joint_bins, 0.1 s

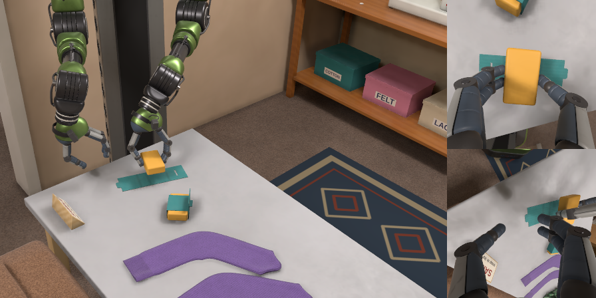R joints 6 15 78 -15 -92 -99, 555 -240 93, -2 42 -91, -4 90 42, 53, tips 0 -36 145, 12 34 146, -12 34 146. L joints -30 12 72 31 -49 101, 564 -74 60, 39 2 -92, 4 -100 0, 48, tips 0 33 145, 12 -32 146, -12 -32 146. Torso joints 729. Base. Camera 1815 -321 981, -77 29 -57, 33 94 4

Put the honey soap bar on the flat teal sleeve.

128 128 130 128 127 128 107 128 128 128 128 128 128 128 128 128 128 128 130 127 127 129 68 128 128 128 128 128 128 128 128 128 126 128 128 128
